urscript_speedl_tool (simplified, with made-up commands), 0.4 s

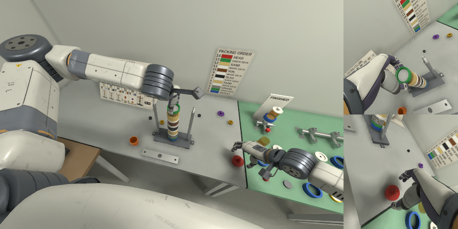R 339 593 211, 0 100 0, -43 0 90, 76, tips 15 2 124, 24 92 126, 7 93 125, -10 41 66, -21 40 59. L 6 381 346, 0 100 0, -25 0 -97, 48, tips 15 -16 124, 24 -79 125, 6 -79 125, -10 -43 56, -22 -42 51. Base. Head 15 51. Camera 655, 0 78 63, 100 0 0

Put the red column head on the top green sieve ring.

right: speedl(in_tool([0.004, -0.008, 0.093, 0.00, 0.00, 0.00]), a=5)
right: rq_move(82)
right: set_thumb([0.000, 0.016, 0.000])
right: set_index([-0.001, -0.011, 0.000])
right: set_middle([0.000, -0.018, 0.000])
right: set_ring([0.000, 0.000, 0.000])
right: set_little([0.000, 0.000, 0.000])
left: speedl(in_tool([-0.002, 0.004, 0.047, 0.00, 0.00, 0.00]), a=5)
left: rq_move(167)
left: set_thumb([0.000, 0.000, 0.000])
left: set_index([0.000, 0.000, 0.000])
left: set_middle([0.000, 0.000, 0.000])
left: set_ring([0.000, 0.000, 0.000])
left: set_little([0.000, 0.000, 0.000])
set_base([0.000, 0.000, 0.000])
set_head([0.00, 0.00])
